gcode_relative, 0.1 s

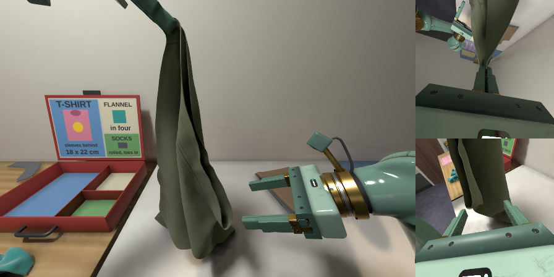R 432 -89 258, 32 81 -48, 93 -37 1, 82. L 502 63 555, 13 -75 -65, 99 17 0, 4. Base. Head 0 24. Camera 222 0 487, 91 0 -41, 0 -100 0

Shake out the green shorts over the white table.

T1 G91 G1 X-1.0 Y3.4 Z-1.1 A0.0 B0.2 C-0.3 S83.1
T2 G91 G1 X0.0 Y0.0 Z0.0 A0.0 B0.0 C0.0 S5.0
